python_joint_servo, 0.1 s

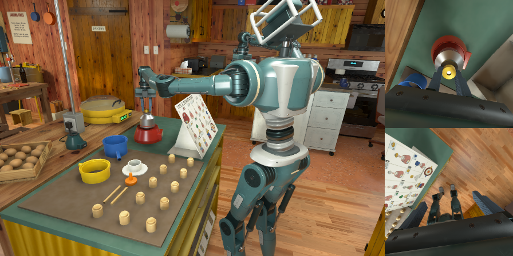R joints 119 38 -93 106 -63 98 -110, 395 -131 376, 0 0 -100, 0 -100 0, 110. L joints 79 39 -69 50 -106 96 -21, 596 382 186, -1 0 -100, -50 -87 0, 30. Torso joints 483. Base. Camera -599 882 566, 77 -53 -36, -56 -83 3
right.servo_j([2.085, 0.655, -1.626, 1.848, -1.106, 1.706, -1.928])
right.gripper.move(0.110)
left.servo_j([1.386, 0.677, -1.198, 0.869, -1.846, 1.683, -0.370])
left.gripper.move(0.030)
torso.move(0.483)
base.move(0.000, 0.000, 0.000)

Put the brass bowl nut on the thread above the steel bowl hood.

right.servo_j([2.084, 0.653, -1.626, 1.845, -1.106, 1.706, -1.929])
left.servo_j([1.396, 0.677, -1.226, 0.861, -1.824, 1.668, -0.852])
left.gripper.move(0.000)
